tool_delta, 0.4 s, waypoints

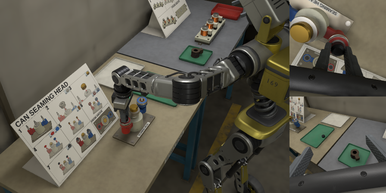R 478 681 1501, -93 34 -12, -16 -9 98, 110. L -90 875 908, 0 100 0, -24 0 -97, 27. Base. Camera 1004, -1 65 76, 100 1 0

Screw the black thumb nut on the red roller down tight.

R499500500 L500499500500500509473 B500500500
